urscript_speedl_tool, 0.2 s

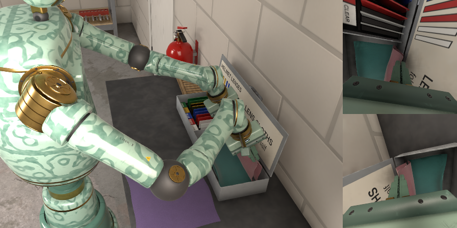R 262 742 788, 45 89 10, -86 46 -20, 2. L 216 746 982, 43 90 11, 87 -44 22, 2. Base. Camera 861, 0 59 81, 100 0 0

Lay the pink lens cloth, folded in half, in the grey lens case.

speedl(in_tool([0.001, 0.070, 0.014, -0.23, 0.01, 0.00]), a=5) # right
rq_move(242) # right
speedl(in_tool([-0.002, -0.072, 0.011, 0.22, 0.02, 0.01]), a=5) # left
rq_move(243) # left
set_base([0.000, 0.000, 0.00])
